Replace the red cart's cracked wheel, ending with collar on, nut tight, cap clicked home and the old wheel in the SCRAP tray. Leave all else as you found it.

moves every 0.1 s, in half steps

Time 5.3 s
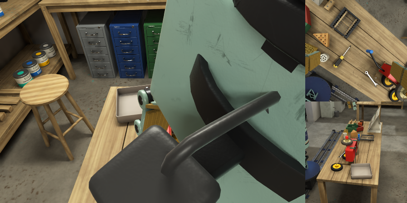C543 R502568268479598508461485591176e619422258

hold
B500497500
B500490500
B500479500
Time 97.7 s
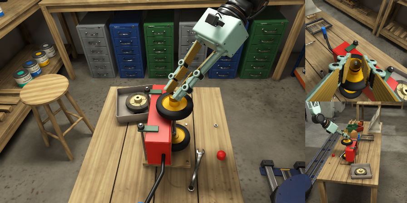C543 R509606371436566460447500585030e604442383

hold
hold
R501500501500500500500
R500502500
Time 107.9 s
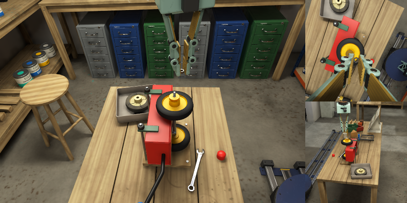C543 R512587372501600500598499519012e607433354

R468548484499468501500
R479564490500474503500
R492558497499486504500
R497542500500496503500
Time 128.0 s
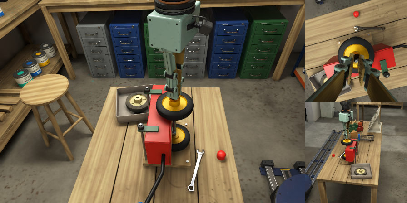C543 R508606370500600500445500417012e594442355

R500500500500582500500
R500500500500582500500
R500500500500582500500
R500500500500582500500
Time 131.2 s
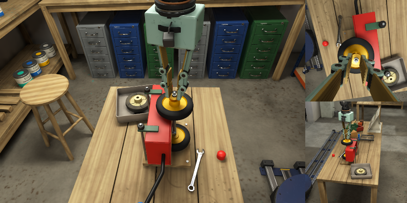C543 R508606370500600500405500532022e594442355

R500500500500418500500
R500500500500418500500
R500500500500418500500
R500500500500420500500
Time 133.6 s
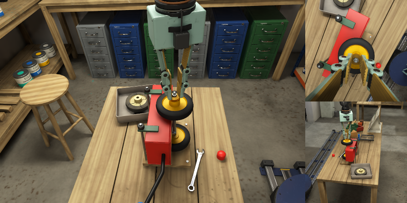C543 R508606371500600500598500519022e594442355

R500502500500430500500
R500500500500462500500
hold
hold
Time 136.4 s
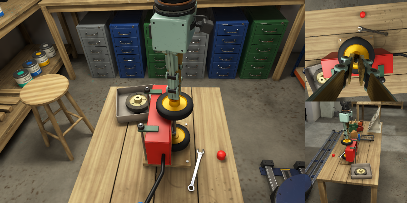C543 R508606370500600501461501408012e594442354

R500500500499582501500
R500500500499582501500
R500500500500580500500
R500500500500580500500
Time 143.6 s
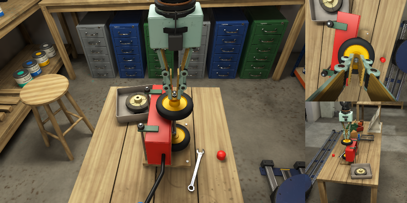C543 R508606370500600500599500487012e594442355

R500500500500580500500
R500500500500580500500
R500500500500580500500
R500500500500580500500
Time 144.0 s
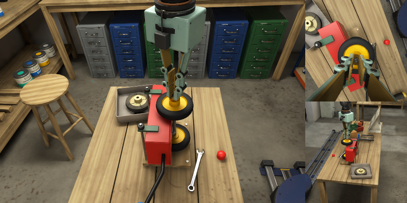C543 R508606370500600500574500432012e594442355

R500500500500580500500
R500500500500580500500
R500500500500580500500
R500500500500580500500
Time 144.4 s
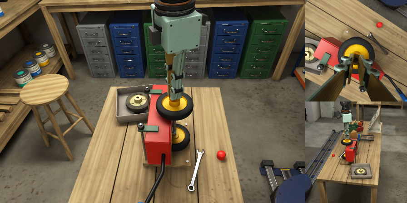C543 R508606370500600500522500402012e594442355

R500500500500580500500
R500500500500580500500
R500500500500580500500
R500500500500582500500
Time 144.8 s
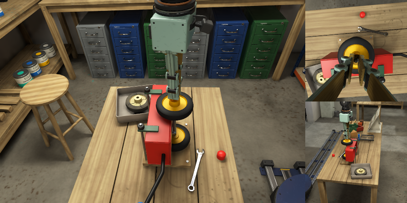C543 R508606370500600500469500405012e594442355

R500500500500580500500
R500500500500580500500
R500500500500580500500
R500500500500580500500
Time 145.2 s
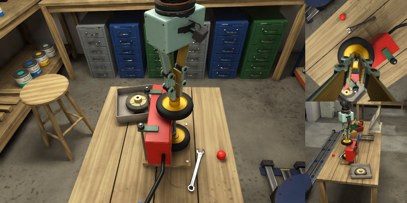C543 R508606370500600500420500440012e594442355

R500500500500580500500
R500502500500580500500
R500502500500580500500
R500502500500580500500
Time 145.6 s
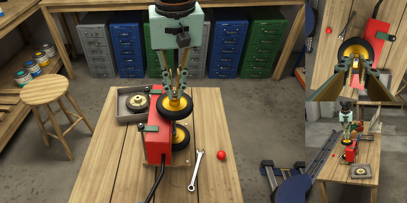C543 R508606370500600500400500497012e594442355

R500502500500580500500
R500502500500580500500
R500502500500580500500
R500502500500580500500
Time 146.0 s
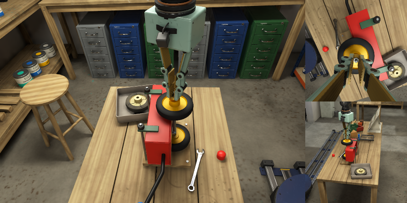C543 R508606370500600500421500561012e594442355

R500502500500556500500
R500502500500524500500
hold
R500502500500502500500
R500502500500502500515
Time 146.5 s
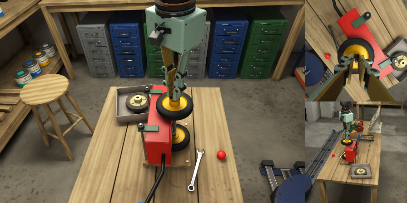C543 R508606370500600500432500574012e594442355

hold
hold
R500502500
hold
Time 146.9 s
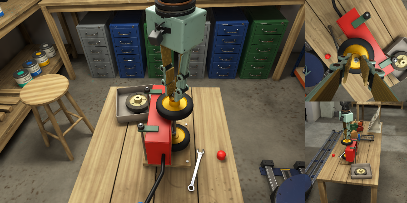C543 R508606370500600500433500574027e594442355

R500490500
R500472500
R503456492
R509454480500498500500
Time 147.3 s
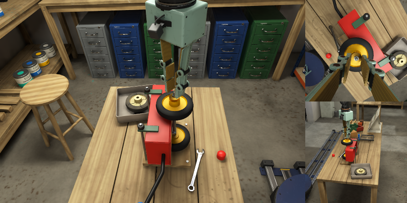C543 R508601370500600500433500574027e597440354

R519470456500494500500
R529494429500488500500
R533522417501484499500
R533548420500484497500
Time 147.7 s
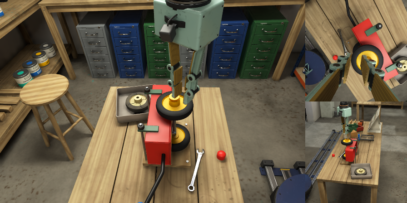C543 R513598359499600501429499570027e602436347

R529568429499482499500
R524580439497482500500
R520588452497482500500
R517596461497482500500
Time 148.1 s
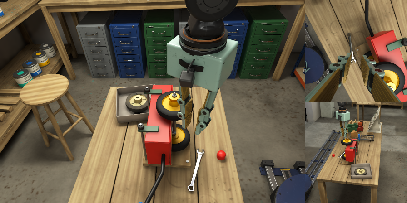C543 R519616343500600501419499559027e595440340

R514600469497482500500
R511600475497482500500
R509602480497482500500
R504602484499482501500
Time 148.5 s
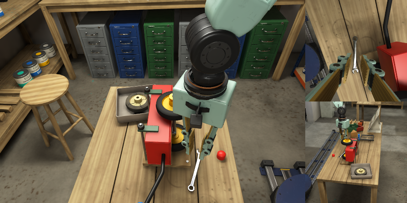C543 R522638337501600500412500547027e581452337

R503600492499484501500
R503594494499486501500
R503574497499492501500
R501550499500496503500
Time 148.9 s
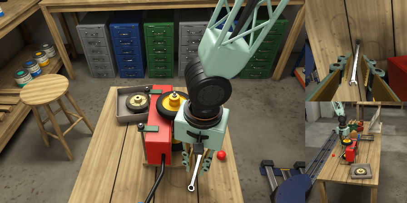C543 R522658336501600500407501538027e568465336

R500526500
R500508500
hold
hold
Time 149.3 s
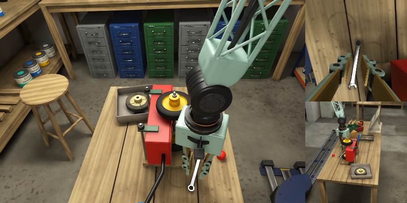C543 R522661336500600500407500537027e566467336

R500512500
R500524500500498500500
R500532500
R500528500500498500500
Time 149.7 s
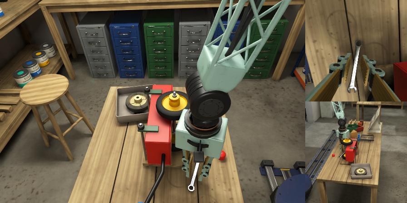C543 R522666336500600500407500537027e563470336

R499522501
R500516500
hold
hold
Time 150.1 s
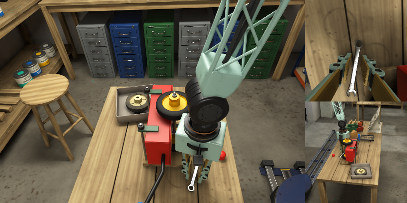C543 R522669336500600500407500536027e561473336

hold
R500502500500500500473
hold
hold
hold
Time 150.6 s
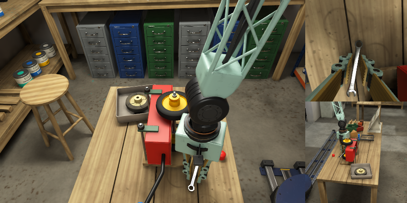C543 R522669336500600500407500536014e561473336

hold
hold
hold
hold
R500482500
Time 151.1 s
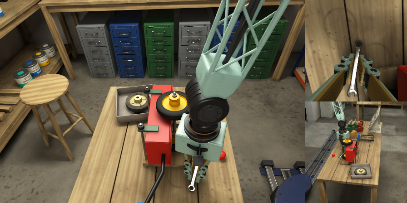C543 R522669336500600500407500536012e561473336

R501466501
R511454503500498500500
R523452503499494499500
R534440506500482497500
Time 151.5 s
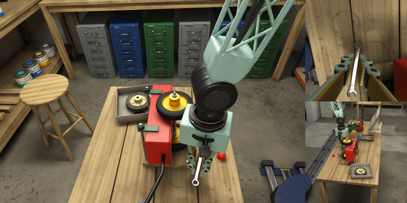C543 R525660336499600500406500534012e567465336

R542434509501470499500
R541438510501464499500
R537446512500462497500
R532450510500462494500
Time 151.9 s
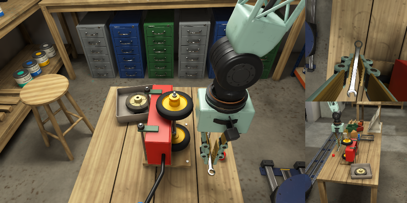C543 R534646339499600500400499506012e579453338

R530450510500462497500
R531448512501462499500
R531448514501462499500
R528448514500462497500
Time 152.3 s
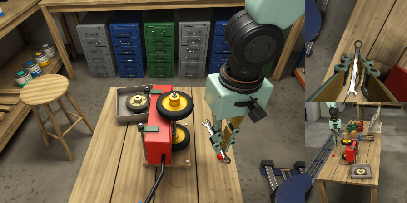C543 R541634341499600500403499477012e590444340

R527450516500462497500
R527450516500462497500
R525448517501462499500
R524448519501462499500
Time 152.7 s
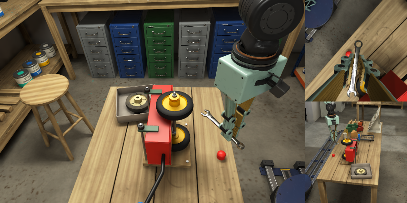C543 R546625344499600499412499453012e602436342

R524448521501464499500
R520448523500464497500
R518448524501462496500
R517448526503462497500
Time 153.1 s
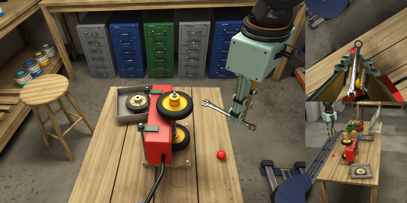C543 R551612350500600499432499427012e614429344

R515448527501462499500
R513448530500462500500
R508450531501462499500
R504450535501462499500
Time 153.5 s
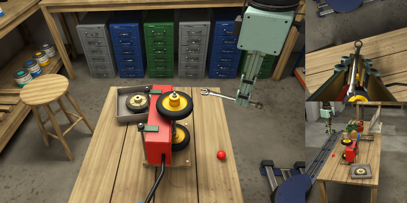C543 R553602355499600499452499412012e625423346

R501454538501462499500
R497456542501464499500
R491460542503464500500
R486464545503462500500
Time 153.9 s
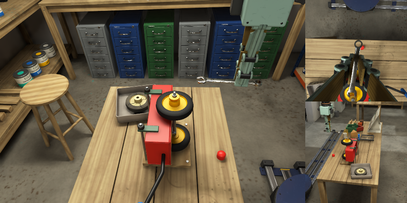C543 R553592364500600499479499402012e632421349

R480470548503462500500
R474480551501462499500
R470488549501462499500
R464500549503462500500
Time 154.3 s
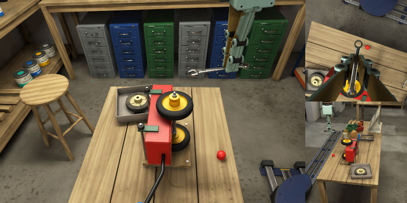C543 R548587375501600499509498400012e630422354

R463510545503462503500
R462524541503464503500
R463536537503464503500
R467560529503470503500
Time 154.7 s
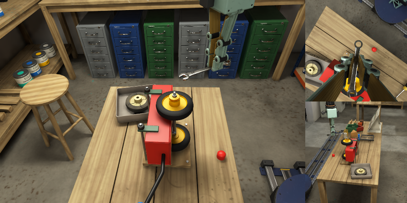C543 R538593385501600499539499408012e621426359

R474572522503478503500
R486566511503488503500
R497546503
R501522499
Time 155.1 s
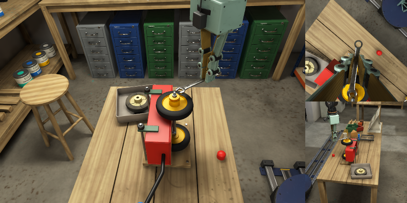C543 R536606387501600500546500411012e611433363

hold
hold
R500500500
hold
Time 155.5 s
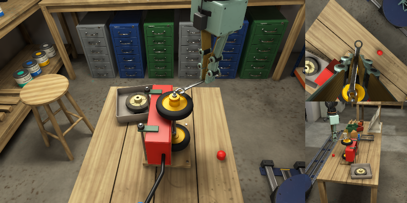C543 R536606387500600501546500411012e610433363

R494504503497496500500
R489506503499492501500
R486504500500492500500
R489500494
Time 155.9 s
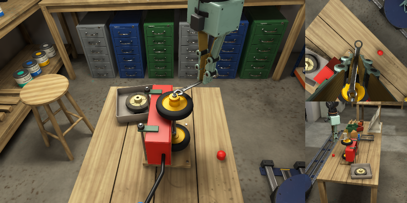C543 R534606387500600500550500414012e609434364

R489500491501498501500
R489502489
R489500486
R490500487
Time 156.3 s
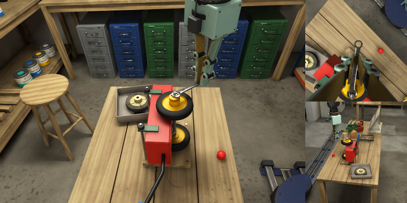C543 R531607385500600501551501414012e608434362

R497500489499506499500
R506500486497514500500
R510500479499524501500
R511498472500532500500
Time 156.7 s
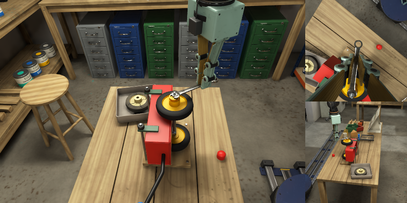C543 R533607381499600501538501407012e608434360

R510498468499534499500
R509500466496534499500
R506500463494536500500
R503500463494538500500
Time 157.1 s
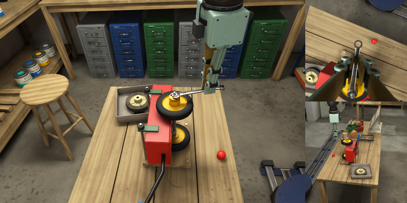C543 R535607374500600502511502401012e609432356

R500498463494536500500
R497498463494536500500
R495498463494538500500
R493500462496538501500
